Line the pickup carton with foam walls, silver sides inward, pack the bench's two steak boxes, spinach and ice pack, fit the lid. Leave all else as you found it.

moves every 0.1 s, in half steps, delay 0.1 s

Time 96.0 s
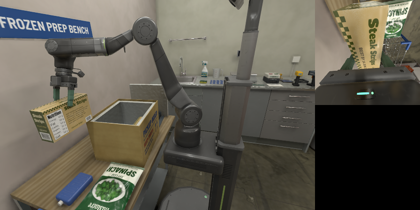C523 R394558409489594468595500468073e493486423

R576492587500496500500
R573498589
R573498589500498500500
R573498589500496500500
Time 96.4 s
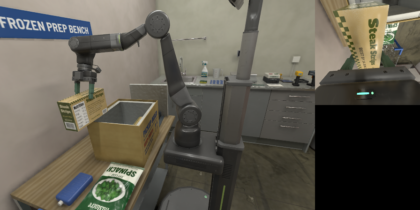C523 R408558425489594467595500470073e502482427

R575498588
R573498589500496500500
R572498587
R572498587500498500500
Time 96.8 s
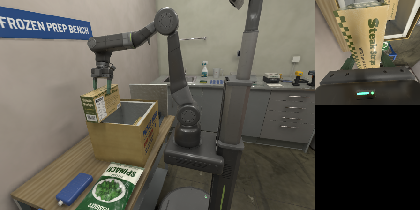C523 R425559446490594467596500473073e515479432

R574498586500498500500
R569498582500496500500
R561498573
R546498556
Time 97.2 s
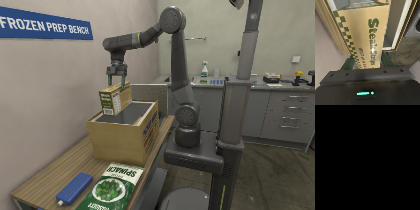C523 R438559462491594467597500475073e519478434

R531498540
R516496518
hold
hold
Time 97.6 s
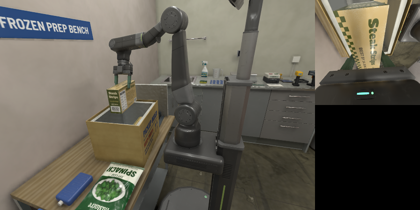C523 R444559469491594467597500475073e521478435

hold
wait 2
R502496499
R501498497
hold
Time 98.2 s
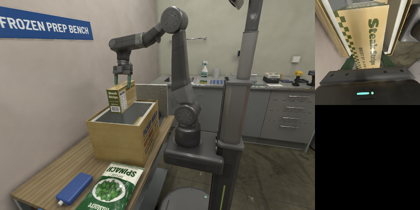C523 R443559469491594467597500475073e521478435

hold
hold
R500516500
R500540500
R500570500499498498500
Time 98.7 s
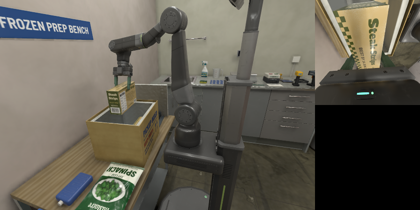C523 R443563469491594467597500475073e521478436

R498590501
R498600501
R500600500
R500600500
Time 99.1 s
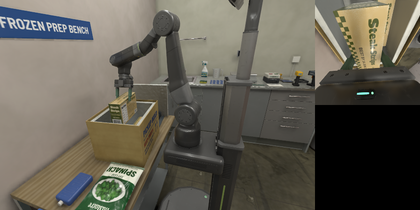C523 R442583469492594467597500476073e513480439

R498600501
R498598501
R500594500
R502590499
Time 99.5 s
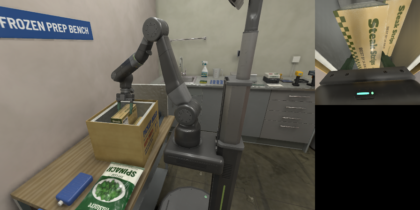C523 R442606469492594467597500476073e500485446

R503582498
R503564498
R503544501
R503530501
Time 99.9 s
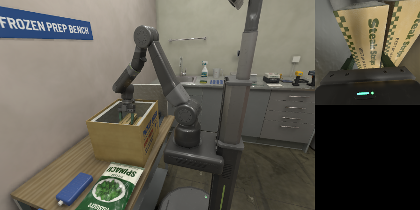C523 R441624469492594467597500476073e487492452

R503520498
R503510498
hold
hold
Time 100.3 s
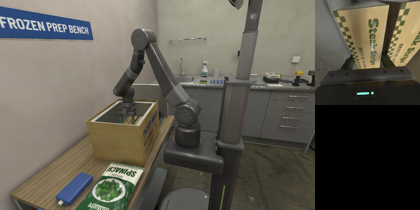C523 R442627469492594467597500476073e484494454

R502500499500500500510
R502500499500500500506
hold
hold
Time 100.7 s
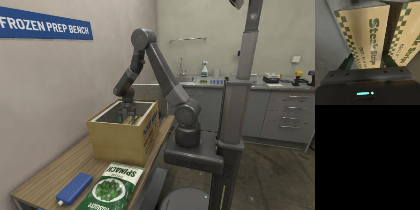C523 R442627469492594467597500476083e484494454

hold
R502498499
hold
hold
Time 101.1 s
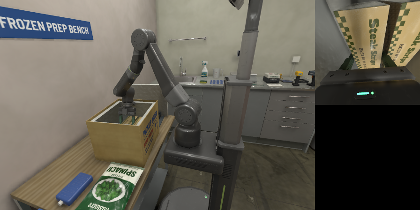C523 R442627469492594467597500476079e484494454

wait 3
R502480499
R502458499
R503432498
R503412498
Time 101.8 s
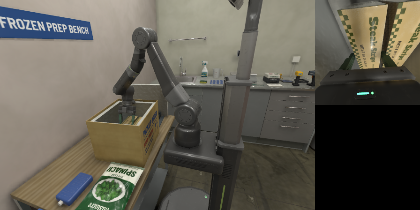C523 R442622469492594467597500476079e490490451

R502398499
R499392498
R501392495
R502396485
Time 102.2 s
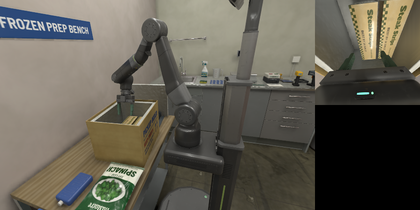C523 R442599469492594467597500476079e504483443

R504414460502502508500
R504438434507504515500
R507466411510504520500
R506486398511504522500
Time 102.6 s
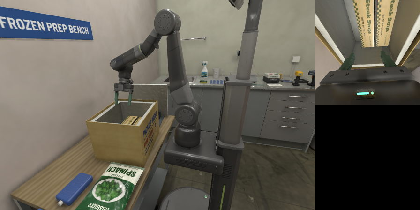C523 R442583459484594471596508474079e521478433

R505496394511504522500
R506498395511504522500
R506496395509504523500
R506496395510504524500
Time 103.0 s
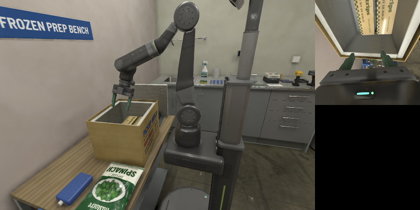C523 R443582436468593480593525472079e539476427

R505498396512506523500
R505498396511506522500
R504496399508504521500
R504496404508504521500
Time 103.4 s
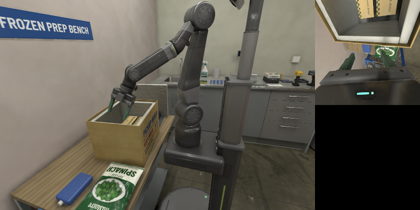C523 R445582414453588489586543472079e547477431

R504498406510504520500
R505500405510502520500
R508506409509504523500
R511518414510504524500
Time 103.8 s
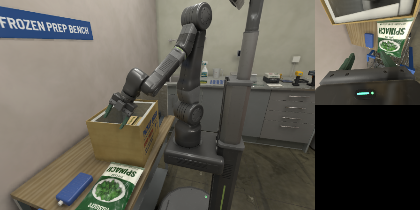C523 R446581396442581496579555473079e543477431

R514532419513504525500
R521550426514506527500
R527568437513506529500
R531582455512504528500
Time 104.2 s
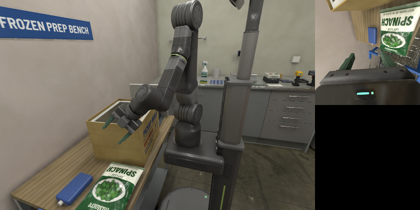C523 R450589377426567507564573477079e525478410

R534590472511504526500
R536592485512504523500
R536594490512504523500
R537594491511504522500
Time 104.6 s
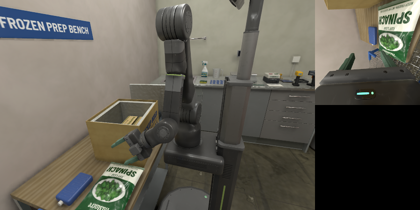C523 R458609371415550515548586483079e512494374

R537594491511504522500
R537592491511506522500
R538590493511506522500
R535580493510504520500
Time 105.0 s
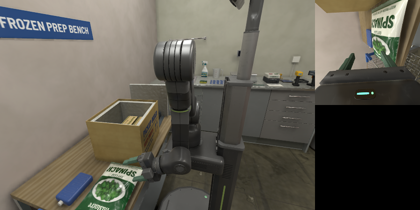C523 R465626368409536521534593488079e514516347

R529570494509504518500
R524558497507504515500
R518546498505502509500
R513530499504502507500
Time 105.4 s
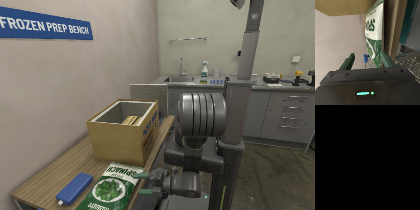C523 R472643367406520526519598494079e527546327

R507520500
R503510501
R499502503500500500500
hold
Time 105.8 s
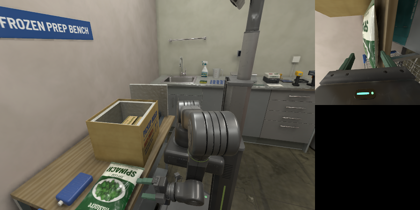C523 R474647366405518527517598495079e529550325

hold
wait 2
R498500504
hold
hold
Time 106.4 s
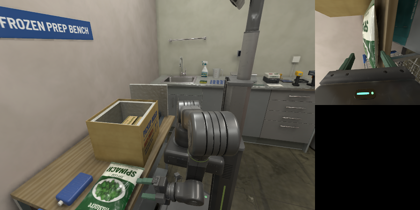C523 R473647366405517527517598495079e529550325

hold
R483508506500502500505
R466514509
R452518513500502500500
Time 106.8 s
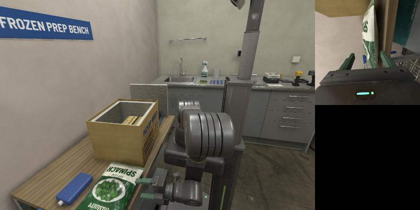C523 R470649367405517528517598495079e523552325

R447514513
R448508515
R451502516
R454500516
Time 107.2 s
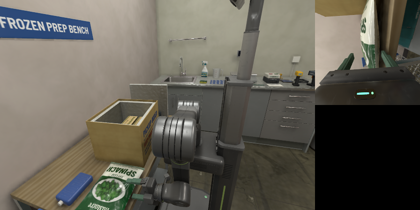C523 R460651370406517528517598495084e509554327

R456500515
R462500514
R470498512
R481498507
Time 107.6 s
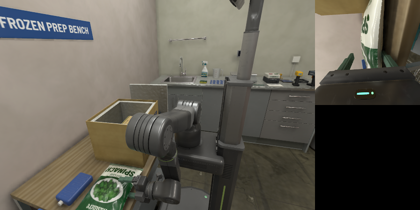C523 R452651372406518528517598495084e494554333

R493498504
hold
hold
hold
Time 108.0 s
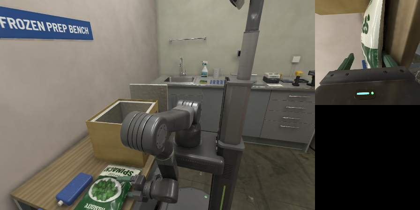C523 R450651373406518528517598495084e490554335

R499498503500502500460
R499498503500502500460
R498500501500500500460
hold
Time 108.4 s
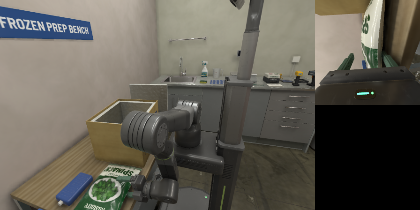C523 R450651373406518529517598495084e491554335

R499498503499500503460
R499498503499500503460
R499498503500500500490
R499498503500500500490
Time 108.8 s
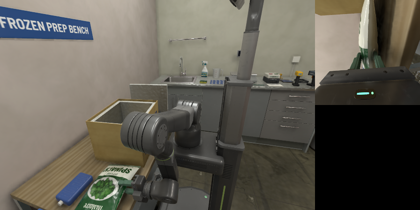C523 R450651373406518529517598495019e490554335

R499498503501500502492
R501498502
hold
hold
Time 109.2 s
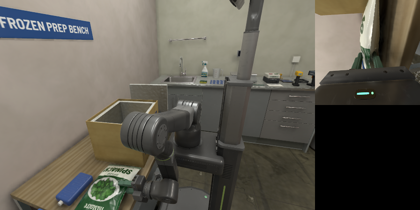C523 R450651373406518529517598495021e491554335

hold
hold
hold
hold
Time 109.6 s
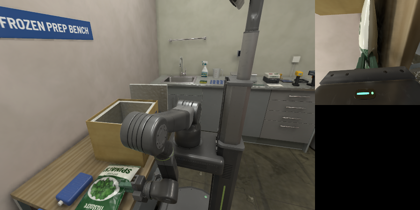C523 R450651373406518529517598495012e490554335

hold
hold
R503496501
hold
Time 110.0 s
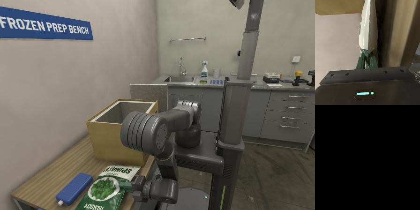C523 R450651373406518529517598495012e490554335

hold
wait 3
R495480503499500494497
R487462506495500484500
R480444510492500479500
